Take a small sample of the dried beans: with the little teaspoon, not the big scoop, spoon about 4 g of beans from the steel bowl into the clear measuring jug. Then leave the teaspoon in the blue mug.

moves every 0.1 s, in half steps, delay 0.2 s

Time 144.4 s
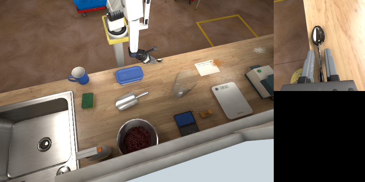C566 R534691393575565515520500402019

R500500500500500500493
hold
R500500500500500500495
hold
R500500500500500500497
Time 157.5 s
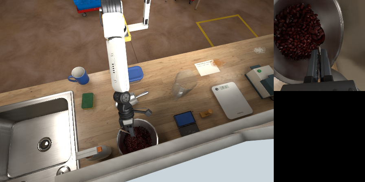C566 R499666265525568431503429430005

R498500496492486502500
R498498498496490500500
R500500500498496500500
hold
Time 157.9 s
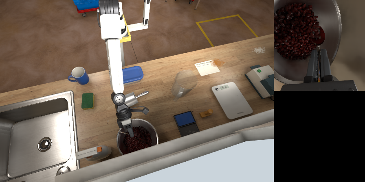C566 R499666264532564431512424436005

hold
hold
hold
hold
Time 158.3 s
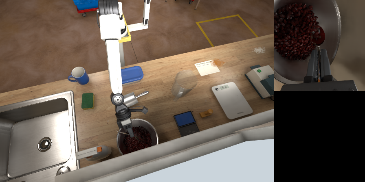C566 R499666264534564431513424437005

R500500502506502502500
R498500502514506504500
R496500502516508503500
R496502504518508503500
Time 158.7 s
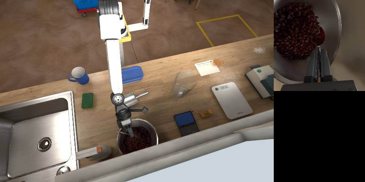C566 R499666265533565432514425435005

R496502504518508503500
R494500504518510503500
R496502504520512503500
R496502504526516505500
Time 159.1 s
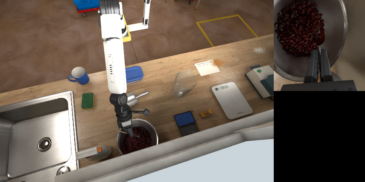C566 R498666265528574439512434426005

R494504506532518507500
R494506506536522507500
R494508506536526509500
R496512506536526509500
